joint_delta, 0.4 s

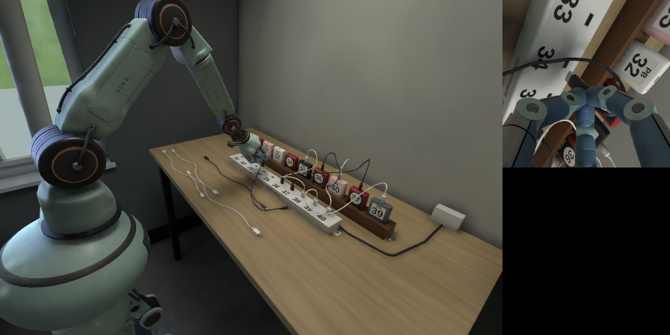R joints -9 34 113 23 -13 -15, 611 81 107, 65 3 -76, 76 -1 65, 0, tips 0 -7 147, 7 3 147, -7 3 147. Torso joints 314. Base. Camera 29 -621 556, 53 70 -48, 81 -59 3

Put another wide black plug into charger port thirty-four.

R495517486486489521500t500507497i491496495m509496495
